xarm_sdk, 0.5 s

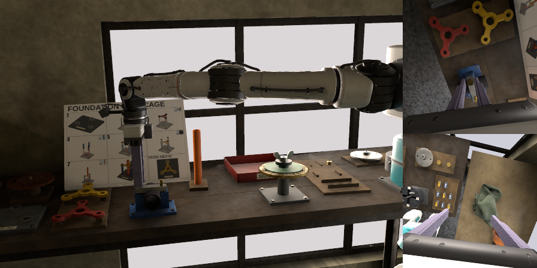R 347 -480 324, 0 0 -100, 0 -100 0, 128. L 372 729 95, 0 0 -100, 98 -21 0, 25. Base. Camera -718 797 471, 95 -22 -22, -23 -97 -3
right.set_servo_cartesian([347.3, -479.9, 323.7, -180.0, 0.0, 0.0])
right.set_gripper_position(850)
left.set_servo_cartesian([372.0, 728.8, 94.8, -179.8, 0.0, 77.7])
left.set_gripper_position(167)
base.move(0.0, 0.0, 0.0)

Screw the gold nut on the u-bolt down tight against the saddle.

right.set_servo_cartesian([347.3, -480.0, 323.5, -180.0, 0.0, 0.0])
left.set_servo_cartesian([373.2, 728.6, 95.8, -180.0, 0.0, 143.3])
base.move(0.0, 0.1, 0.0)
